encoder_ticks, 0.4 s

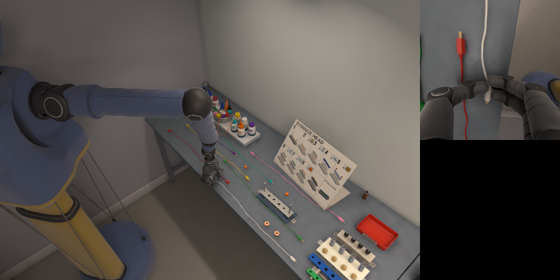R joints -20 95 -42 104 -28 -8 -44, 303 -750 5, 0 0 -100, -79 61 0, 0, tips 0 -14 159, 15 4 158, -15 12 160. Torso joints 925. Base. Camera -709 -1126 1402, 67 24 -70, 23 -97 -10
1823,3129,1570,3228,1730,1960,1543,0,0,-14,159,15,4,158,-15,12,160,925,0,0,2048

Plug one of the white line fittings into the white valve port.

1832,3155,1565,3253,1736,1953,1611,0,0,6,146,15,-6,152,-15,-6,151,925,0,0,2048
